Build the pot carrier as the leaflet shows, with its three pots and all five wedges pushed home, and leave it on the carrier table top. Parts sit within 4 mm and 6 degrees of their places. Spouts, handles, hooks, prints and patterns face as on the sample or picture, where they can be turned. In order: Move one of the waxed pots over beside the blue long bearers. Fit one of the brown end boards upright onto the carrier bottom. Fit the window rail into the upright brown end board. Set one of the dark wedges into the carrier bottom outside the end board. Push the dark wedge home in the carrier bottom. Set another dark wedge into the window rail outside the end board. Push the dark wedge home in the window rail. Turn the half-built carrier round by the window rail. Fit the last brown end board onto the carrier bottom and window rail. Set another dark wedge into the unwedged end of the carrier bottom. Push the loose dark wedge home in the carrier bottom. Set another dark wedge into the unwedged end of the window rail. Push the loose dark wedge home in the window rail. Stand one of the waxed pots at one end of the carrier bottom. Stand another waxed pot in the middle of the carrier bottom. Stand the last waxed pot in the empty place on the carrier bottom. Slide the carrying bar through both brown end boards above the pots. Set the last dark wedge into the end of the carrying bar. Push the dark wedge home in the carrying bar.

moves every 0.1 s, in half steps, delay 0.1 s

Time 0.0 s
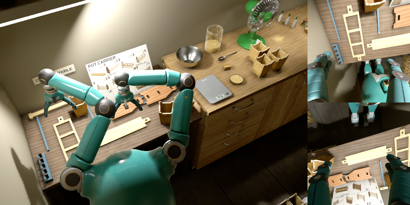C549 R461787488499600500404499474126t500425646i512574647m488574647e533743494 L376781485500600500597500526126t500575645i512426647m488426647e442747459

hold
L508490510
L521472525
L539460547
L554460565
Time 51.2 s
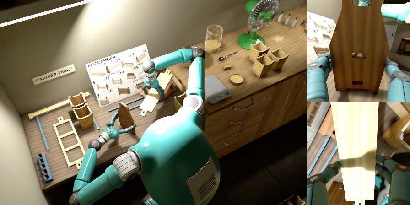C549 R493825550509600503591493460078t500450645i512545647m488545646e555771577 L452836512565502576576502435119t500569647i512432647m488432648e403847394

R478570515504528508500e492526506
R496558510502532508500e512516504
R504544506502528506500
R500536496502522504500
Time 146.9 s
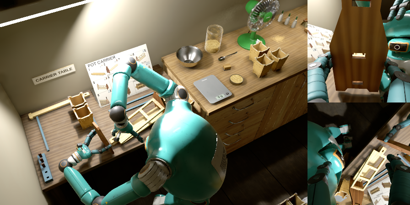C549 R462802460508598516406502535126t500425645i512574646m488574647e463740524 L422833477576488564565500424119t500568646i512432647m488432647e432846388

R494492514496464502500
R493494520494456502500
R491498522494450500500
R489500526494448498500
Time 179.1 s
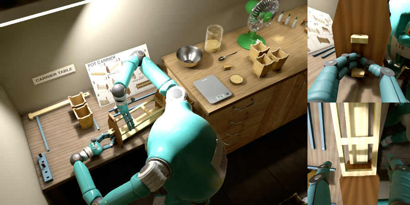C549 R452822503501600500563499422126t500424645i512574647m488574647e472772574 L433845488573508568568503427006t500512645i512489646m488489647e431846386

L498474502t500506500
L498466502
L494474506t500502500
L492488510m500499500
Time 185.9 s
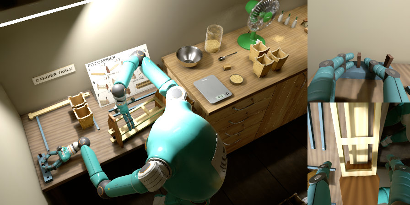C549 R452822503501600500563499422126t500424645i512574647m488574647e472772574 L345849446414515452451500587023t500521645i512481646m488481647e434851412

Lt500497500i500504500m500504500
Lt500496500i500505500m500505500
Lm500505500
Lt500496501i500505500m500505500
Lt500496501i500505500m500505500
Lt500496500i500505500m500506500
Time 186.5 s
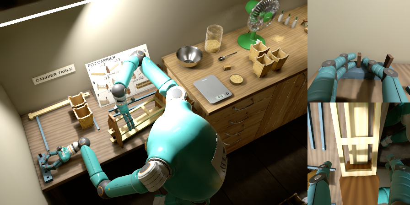C549 R452822503501600500563499422126t500424645i512574647m488574647e472772574 L345849446414515452451500587014t500517645i512486646m488485647e434851411

Lt500494500i500505500m500506500
Lt500494500i500505500m500506500
Lt500499500i500502500m500502499
Lt500489494i500509496m500510495
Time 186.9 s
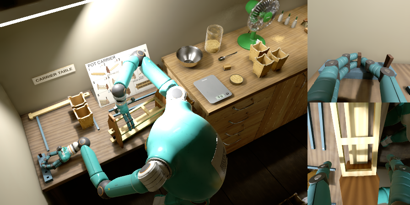C549 R452822503501600500563499422126t500424645i512574647m488574647e472772574 L345849446414515452451500587005t500512646i512490647m488490648e434851411

Lt500478487i500517491m500519490
Lt500474484i500520489m500521489
Lt500479489i500516492m500517492
Lt500480489
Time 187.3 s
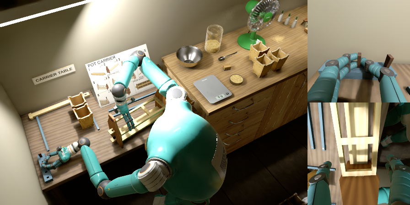C549 R452822503501600500563499422126t500424645i512574647m488574647e472772574 L345849446414515452451500587002t500510645i512492646m488491647e434851411

hold
hold
L500486502
L500472502
L498462502
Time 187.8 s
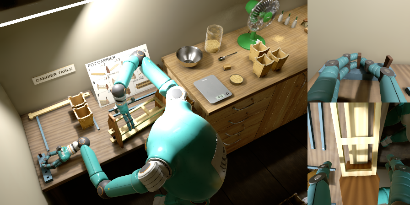C549 R452822503501600500563499422126t500424645i512574647m488574647e472772574 L345847446414515452451500587002t500510645i512492646m488491647e434851412

L500462502500502500500t500479489i500517492m500519491
L506462506500512500500t500476486i500519490m500521489e506508490
L514464508502524502500t500481489i500516492m500518491
L532472515504536508500t500481490
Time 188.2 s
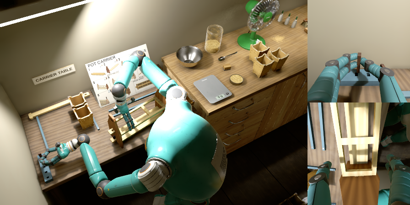C549 R452822503501600500563499422126t500424645i512574647m488574647e472772574 L346839447411515457457500590002t500510645i512492646m488491647e434850411

L549480525506546512500
L561490530506550514500t500478488i500518491m500519491
L565492534508550516500t500475485i500521489m500522489e534522415
L567494534508552516500t500472483i500523487m500524487
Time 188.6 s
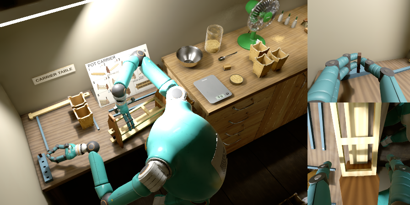C549 R452822503501600500563499422126t500424645i512574647m488574647e472772574 L357835454401508490490493599002t500510645i512492646m488491646e440857397

L567494532504552518500
L567494528502552518500
L565492528502552516500e522482411
L563490526502554514500e510462412
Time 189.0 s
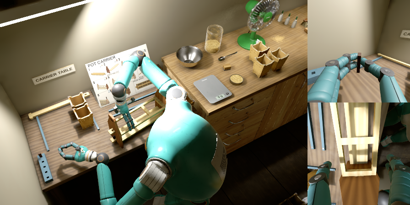C549 R452822503501600500563499422126t500424645i512574647m488574647e472772574 L371833462405495529530492595001t500510645i512492646m488491646e446858378

L561490524500554514500e506456418
L559488523498554514500
L555486521496554512500
L550482517494554512500
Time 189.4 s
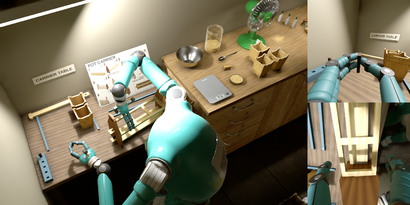C549 R452822503501600500563499422126t500424645i512574647m488574647e472772574 L385831468425487565565497576001t500510645i512492646m488491646e448850360

L550482517494554510500
L548480515492554508500
L544478513492554506500t500475486i500521489m500522489
L540478513492554504500t500480489i500517491m500518491
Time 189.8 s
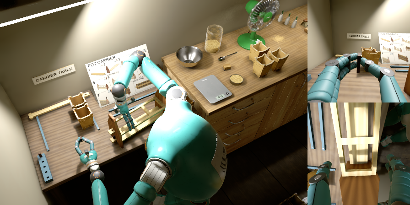C549 R452822503501600500563499422126t500424645i512574647m488574647e472772574 L397827472457487589590506544001t500510645i512492646m488491646e448840351

L538478511490556502500t500481490i500516492m500517492e484484504
L536478509490556502500e476486513
L534478507488554500500e467484521
L534476507490554498500e461490533
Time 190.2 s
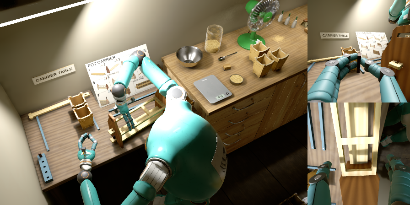C549 R452822503501600500563499422126t500424645i512574647m488574647e472772574 L406823475496494600599509504002t500510645i512492646m488491646e445835351

L530476507490556496500e455490545
L528478505490556496500e449484553
L526480505490554494500e450490561
L526484507490552494500e454498569
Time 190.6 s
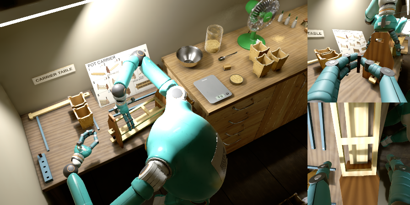C549 R452822503501600500563499422126t500424645i512574647m488574647e472772574 L413818476536502593593506464002t500510645i512492646m488491646e435833360

L526488509490548494500e456494571
L526492511492542494500
L528500515494536496500
L531506523496528498500
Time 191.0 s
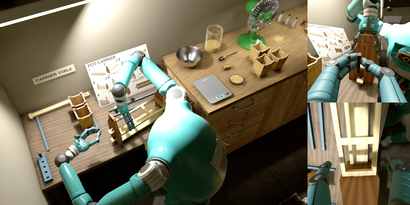C549 R452822503501600500563499422126t500424645i512574647m488574647e472772574 L419816478565505576576498435002t500510645i512492646m488491646e426831374

L533510527498518498500
L529510525500510498500
L522510519
L512506510
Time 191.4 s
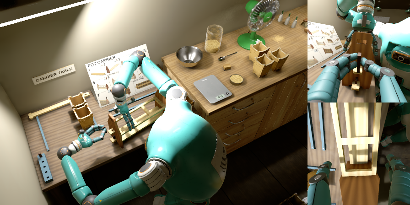C549 R452822503501600500563499422126t500424645i512574647m488574647e472772574 L426818483574505567567496426002t500510645i512492646m488491646e424832383

hold
hold
hold
L506506512490500492500
L513512522480500483500
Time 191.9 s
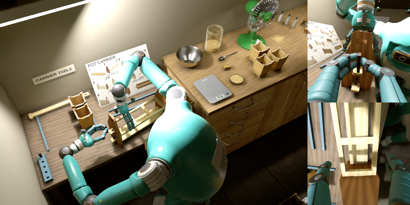C549 R452822503501600500563499422126t500424645i512574647m488574647e472772574 L427818483574505567567496426002t500510645i512492646m488491646e424833384

L517512524480500483500
L516508520486498486500
L514504518490498492500
L512502514494500496500
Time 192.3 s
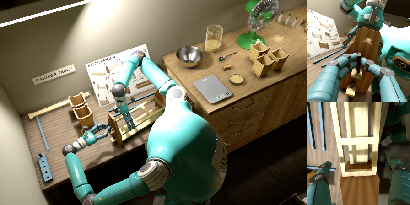C549 R452822503501600500563499422126t500424645i512574647m488574647e472772574 L430821488574505567566479428002t500510645i512492646m488491646e423833386

L508502508
L504506504
L502508502
L500506500e500498498
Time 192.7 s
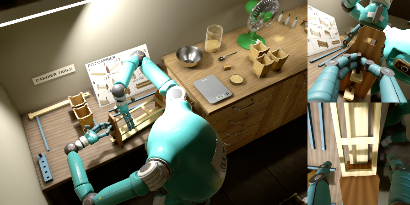C549 R452822503501600500563499422126t500424645i512574647m488574647e472772574 L432821490574506567566476429002t500510645i512492646m488491646e423833387

Le500496498
Lt500480490i500518491m500518491
L500502500
Lt500480489
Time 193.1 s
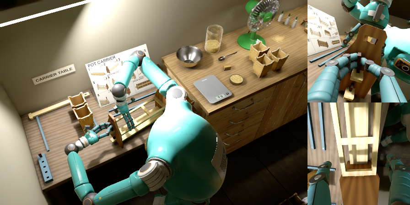C549 R452822503501600500563499422126t500424645i512574647m488574647e472772574 L432822490574506567566476429002t500511645i512492646m488491646e423833386

Lt500475486i500521489m500522489
L498502500t500473484i500523487m500524487
L498502502
L498502502
L496502502
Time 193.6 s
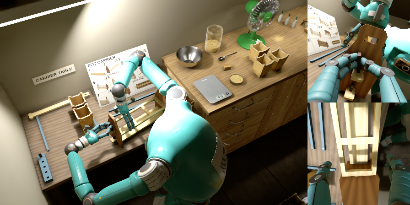C549 R452822503501600500563499422126t500424645i512574647m488574647e472772574 L432822490574506567566476429001t500510645i512492646m488492646e423833387

L498502502502500502500
L500502502506500506500t500475486i500521489m500521489
L502502498512500512500t500473484i500523487m500522488
L506504494516500518500
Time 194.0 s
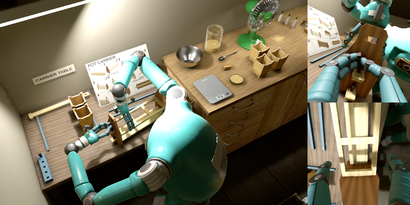C549 R452822503501600500563499422126t500424645i512574647m488574647e472772574 L432822491574506567566478428001t500511645i512492646m488492646e423834387

L506506492518500520500
L506510492516500518500
L506512494512500514500
L506514496506500512500
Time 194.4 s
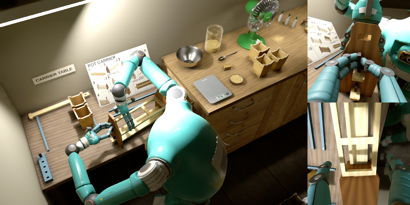C549 R453822503501600500563499422126t500424645i512574647m488574647e472772574 L433822489574506568568496427001t500511645i512492646m488492646e425836386

L504516498500500508500
L502518500496500506500
hold
hold
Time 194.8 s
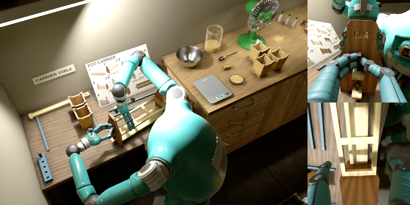C549 R453822503501600500563499422126t500424645i512574647m488574647e472772574 L434823489573508568568502427001t500510645i512492646m488492647e425836385

hold
L502516500
L502520500
L502524500
L500524500m500524487
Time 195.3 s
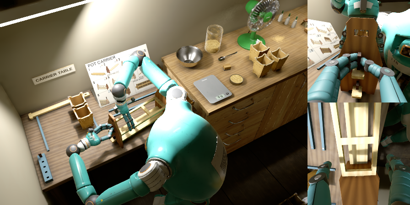C549 R453822503501600500563499422126t500424645i512574647m488574647e472772574 L434824489573509568568502427001t500510645i512492646m488492647e426836385

L500522500e500498494
L502520500
L502518500
hold
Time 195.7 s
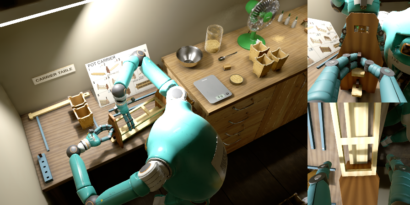C549 R453822503501600500563499422126t500424645i512574647m488574647e472772574 L434826489573509568568502427001t500510645i512492646m488492647e426836385

hold
L500506500498500500500t500479489i500518491m500518490
L500498500500500500500t500493497i500506497m500507497
L500496498502502500500t500501500i500499500m500499500
L498494496504502498500t500502500i500498500m500498500
L498488498t500503500i500497500m500497500
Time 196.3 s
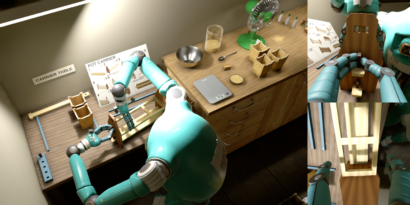C549 R452822503501600500563499422126t500424645i512574647m488574647e472772574 L434826488574507567567502426005t500512645i512490646m488490647e426837385

L498484500t500504500i500497500m500496500
L496474502t500506500i500494500m500493500
L496468504t500504500
L494474506
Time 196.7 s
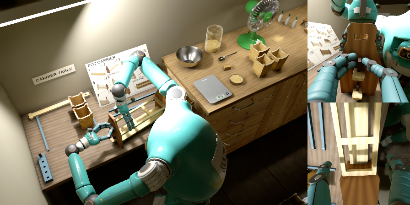C549 R452822503501600500563499422126t500424645i512574647m488574647e472772574 L433821489574506567567503426015t500517645i512486646m488485647e425836386

L492486510
L490496512
L490502512
L492508508
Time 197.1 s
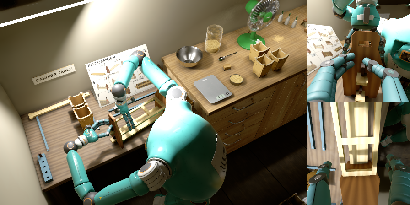C549 R452822503501600500563499422126t500424645i512574647m488574647e472772574 L431818491574506567567502426018t500518645i512483646m488482647e423834388

L496514504
L500516502
L500518500
L500522500t500501501
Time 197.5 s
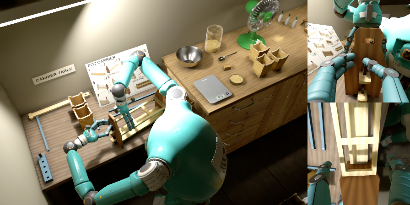C549 R453822503501600500563499422126t500424645i512574647m488574647e472772574 L431820492574506567567503426018t500518645i512483646m488482647e423835390

L500528500
L500530500
L498530500
L498526500
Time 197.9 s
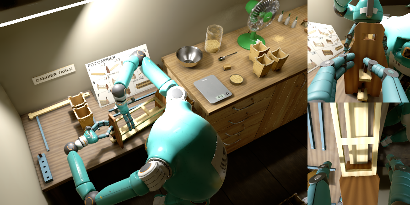C549 R453822503501600500563499422126t500424645i512574647m488574647e472772574 L431823492574505567567502426020t500519646i512483646m488482647e424836390

L500524498t500499500
hold
hold
hold
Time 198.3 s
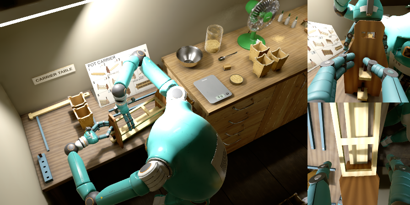C549 R453822503501600500563499422126t500424645i512574647m488574647e472772574 L431823492574505567567502426019t500519646i512483646m488482647e425837390

L498520500
Lt500500499
L496512496t500506499i500493500m500494499
L490494488t500516499i500485500m500486499
L471480473498498504500t500528499i500478501m500479500
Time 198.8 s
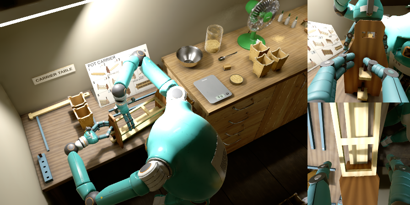C549 R453822503501600500563499422126t500424645i512574647m488574647e472772574 L431824492574505567567502426021t500519645i512482646m488481647e425837390

L441478451498494506500t500537497i500474500m500474500e489466470
L425484444494488508500t500528499i500472500m500472500e489458460
L429488464486474512500t500518500i500476499m500476499
L442490489478462517500
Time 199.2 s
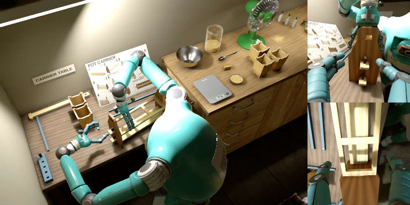C549 R452822503501600500563499422126t500424645i512574647m488574647e472772574 L419820483570510571571502429084t500555644i512454647m488454647e423830384

L458490507474460519500t500502501
L469490521470460517500
L475490531470458513500i500499500m500499500
L477488533470458511500
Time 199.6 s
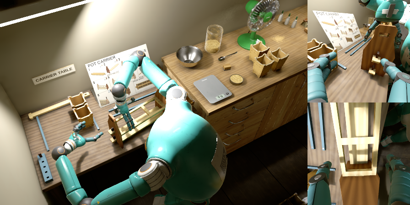C549 R452822503501600500563499422126t500424645i512574647m488574647e472772574 L409818484545532583588502452105t500562645i512439646m488439646e421820375

L481486534470458509500
L483484538468458507500
L483484540468458505500
L481484542468458503500
